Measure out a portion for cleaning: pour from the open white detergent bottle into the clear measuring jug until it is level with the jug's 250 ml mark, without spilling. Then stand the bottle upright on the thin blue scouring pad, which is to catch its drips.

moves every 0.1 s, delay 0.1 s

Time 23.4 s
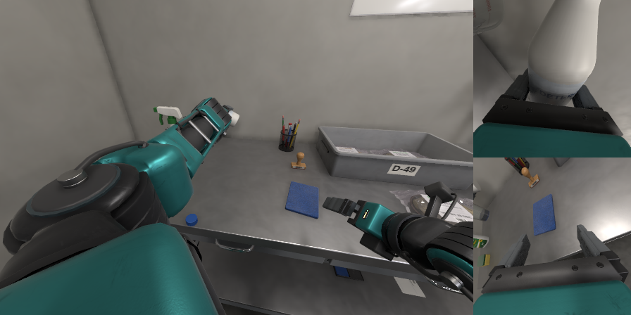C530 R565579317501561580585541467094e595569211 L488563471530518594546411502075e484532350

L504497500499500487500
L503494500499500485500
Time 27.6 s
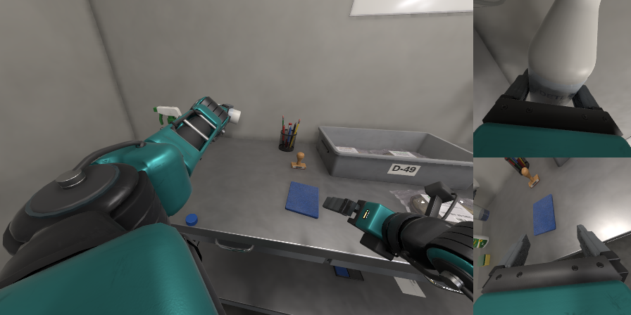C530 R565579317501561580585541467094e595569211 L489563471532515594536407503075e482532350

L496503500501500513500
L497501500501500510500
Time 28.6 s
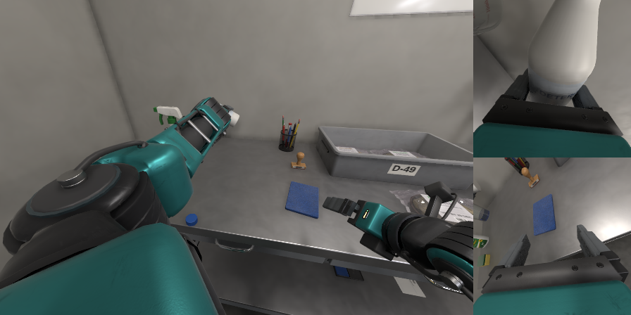C530 R565579317501561580585541467094e595569211 L487564471529519594550413502075e483532350

hold
hold
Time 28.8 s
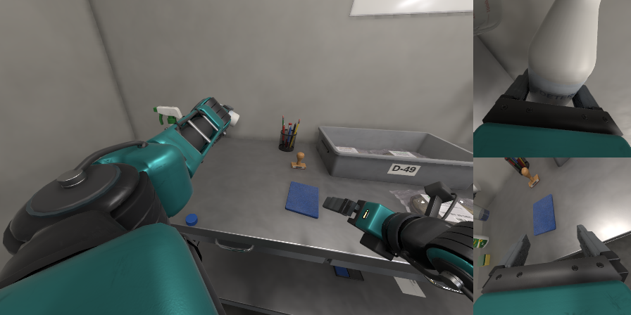C530 R565579317501561580585541467094e595569211 L487564471529519594550413502075e483532350

hold
hold
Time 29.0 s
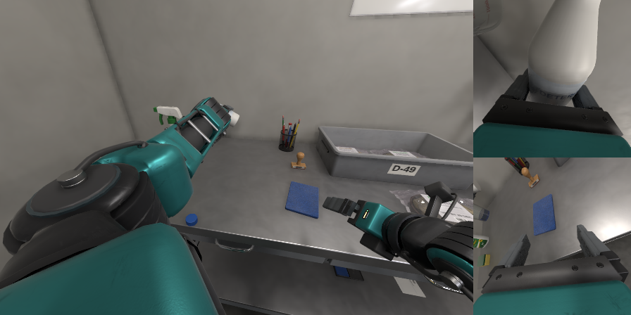C530 R565579317501561580585541467094e595569211 L487564471529519594550413502075e483532350

hold
hold
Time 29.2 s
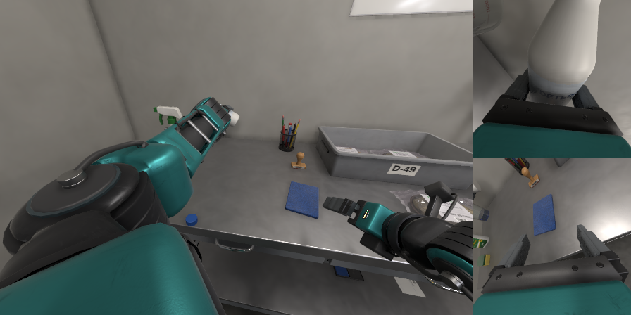C530 R565579317501561580585541467094e595569211 L487564471529519594550413502075e483532350

L503498499501501503500
L507497498503502507500
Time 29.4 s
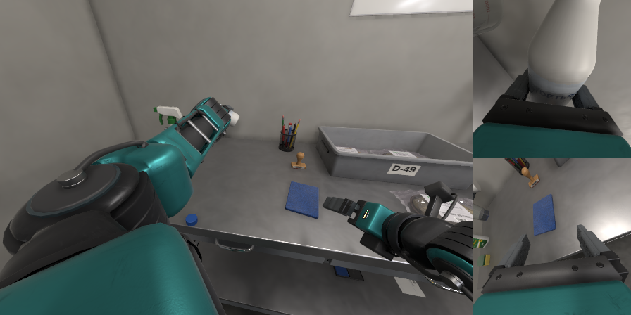C530 R565579317501561580585541467094e595569211 L487564471529519594550414502075e483532350

L513496495506503510500
L518496491507504512500
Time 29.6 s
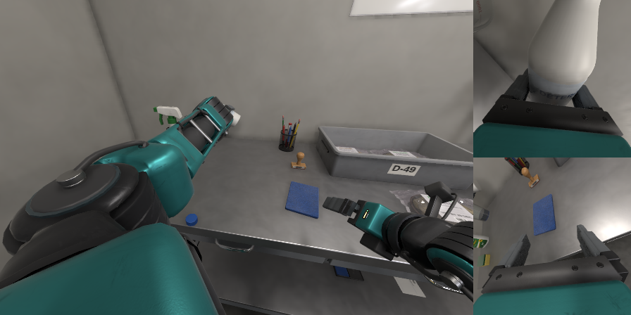C530 R565579317501561580585541467094e595569211 L490563470530517594558419496075e487531349

L521496487508505513500
L522496483509506514500e522486492
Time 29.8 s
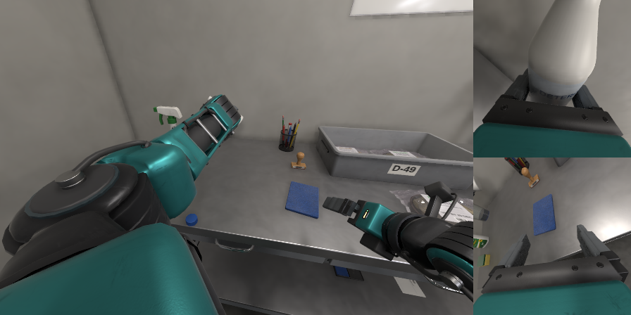C530 R565579317501561580585541467094e595569211 L495562467532515593566425489075e493529348

L524498479509507514500e514476493
L527499476509508513500e511476493
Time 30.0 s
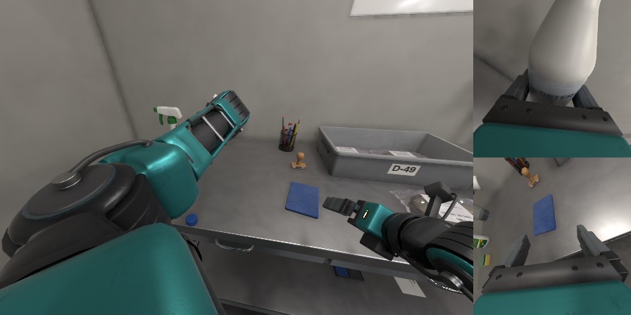C530 R565579317501561580585541467094e595569211 L499561464535513593571432483075e495527347

L528500473508509513500e512479492
L529501470508510513500e513481491
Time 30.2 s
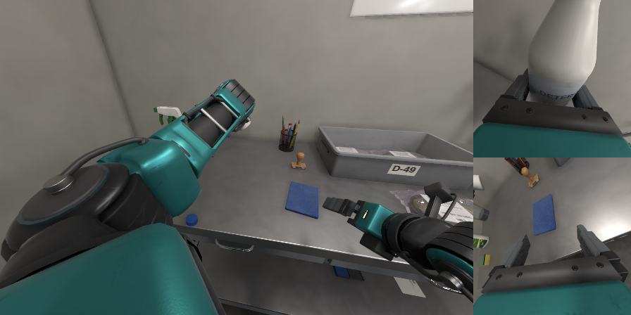C530 R565579317501561579585541467094e595569211 L505561458539510592576441474075e498522345

L530502467508511512500e515484490
L530503466508511512500e518488488
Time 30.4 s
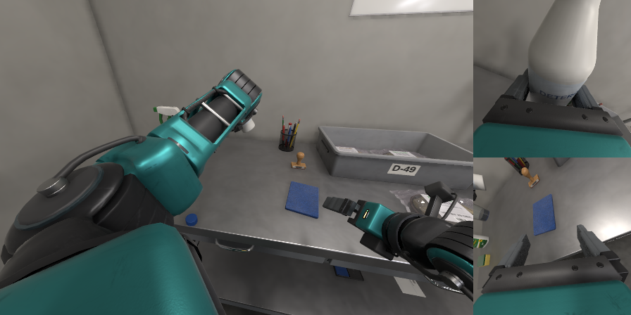C530 R565579317501561580585541467094e595569211 L511562451545509589579451465075e501517343

L530504465507512511500e521494487
L530505463506513511500e522495485
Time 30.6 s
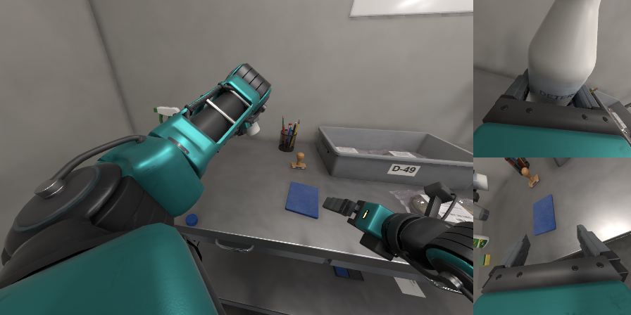C530 R565579317501561579585541467094e595569211 L519563441553508584580462453075e507514339

L530505461506513511500e522495484
L530506460506513511500e521496484
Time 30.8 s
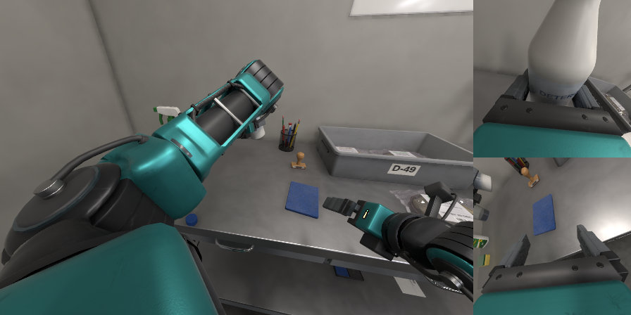C530 R565579317501561579585541467094e595569211 L524563435559509580578469446075e510513337

L529507460505514510500
L528507460504515510500
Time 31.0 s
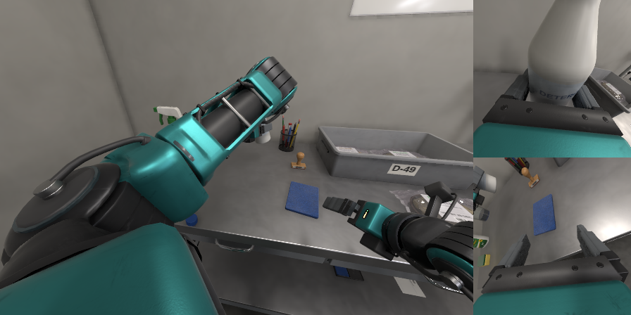C530 R565579317501561580585541467094e595569211 L531565426566510575575479437075e515512333

L528507459503515510500
L527507458503515509500e517497482
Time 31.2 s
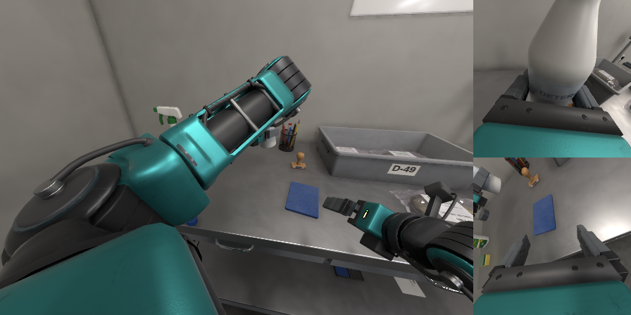C530 R565579317501561580585541467094e595569211 L537566417573513567569486429075e519512329

L526508458502516509500e515498483
L525508458501517508500e514498483
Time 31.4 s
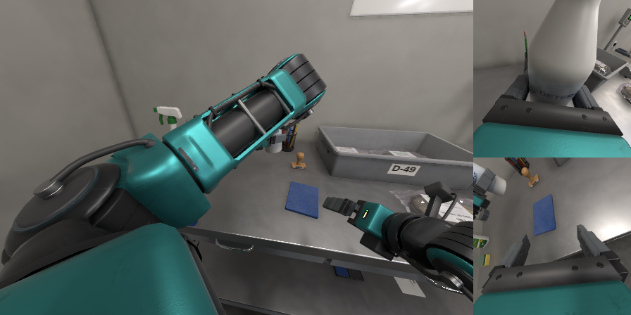C530 R565579317501561580585541467094e595569211 L543568407579517559561493421075e523511325

L524509457501517508500
L522508457501517507500
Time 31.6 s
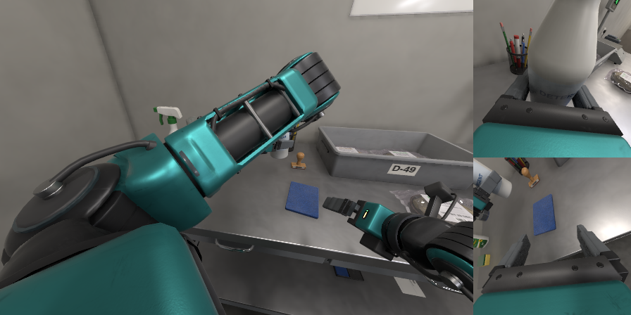C530 R565579317501561580585541467094e595569211 L548569398584522549551497414075e527511321

L521509457500517505500
L520509457499518503500e509502488
